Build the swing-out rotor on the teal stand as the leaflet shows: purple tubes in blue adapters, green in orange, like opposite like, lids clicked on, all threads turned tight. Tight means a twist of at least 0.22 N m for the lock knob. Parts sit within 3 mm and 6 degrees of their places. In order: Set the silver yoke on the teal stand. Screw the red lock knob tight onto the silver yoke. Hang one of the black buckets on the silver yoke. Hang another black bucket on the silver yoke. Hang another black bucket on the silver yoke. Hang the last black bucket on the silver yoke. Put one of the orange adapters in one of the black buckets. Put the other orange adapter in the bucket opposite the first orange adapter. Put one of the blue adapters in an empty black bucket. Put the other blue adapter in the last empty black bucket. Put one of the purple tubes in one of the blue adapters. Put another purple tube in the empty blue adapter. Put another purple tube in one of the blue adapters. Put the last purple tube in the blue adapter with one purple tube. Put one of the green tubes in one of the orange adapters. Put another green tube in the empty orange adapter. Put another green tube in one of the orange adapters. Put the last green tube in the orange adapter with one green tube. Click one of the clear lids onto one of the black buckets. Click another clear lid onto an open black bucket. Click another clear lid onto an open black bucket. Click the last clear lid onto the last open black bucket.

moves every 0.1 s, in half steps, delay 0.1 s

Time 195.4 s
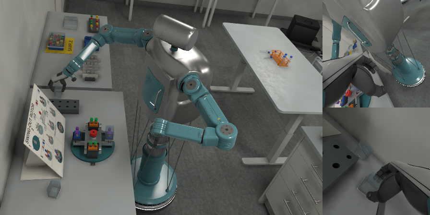C539 R391816644500600500400500490040t515519624i521574625m504574625e459733695 L539776523500600500512500401053t515487624i521419625m504419625e607716483

Rt503528492i500481495m500489497
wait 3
R502476497500498500500
R509450489500494500500
R527432468500480500500e503464522
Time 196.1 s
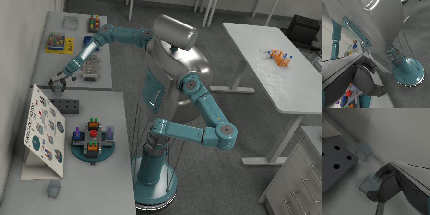C539 R392813644500600500401500489039t515520624i522573625m504574625e459733696 L539776523500600500512500401053t515487624i521419625m504419625e607716483

R551432444500466500500e503464520
R567440423500454500500
R577450413501448498500
R581456408501446498500
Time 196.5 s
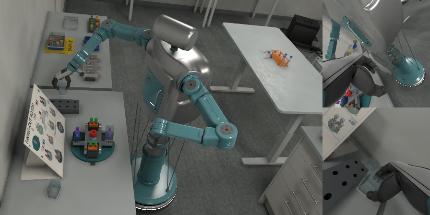C539 R405799629499600500409499459039t515520624i522573625m504574625e459726700 L539776523500600500512500401053t515487624i521419625m504419625e607716483

R581458408500446500500
R579458407498444499500e484484478
R582460407500444497500
R582464407501444498500
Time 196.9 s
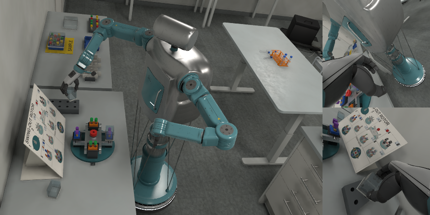C539 R422790609499600500432500427039t515520624i522573625m504574625e456723696 L539776523500600500512500401053t515487624i521419625m504419625e607716483

R582468407500444500500
R581468406498444499500
R582470407500444497500e473484431
R583470405500444500500e473480424
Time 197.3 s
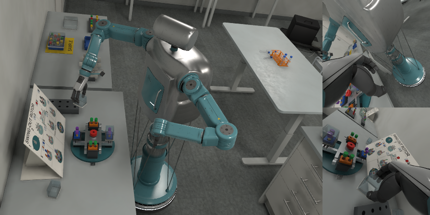C539 R437784592499600500462500408039t515520624i522573625m504574625e452722687 L539776523500600500512500401053t515487624i521419625m504419625e607716483

R582474407500446500500
R577476410498448499500
R568482421498454499500
R547502445500468500500
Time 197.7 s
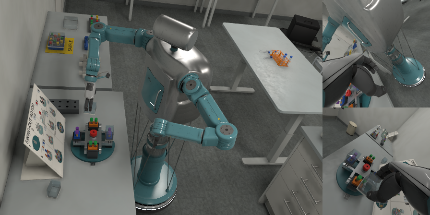C539 R454779573499600500500500400039t515520624i522573625m504574625e448719670 L539776523500600500512500401053t515487624i521419625m504419625e607716483

R525520471500482500500
R510520490
R504512498
R500506500500500500500
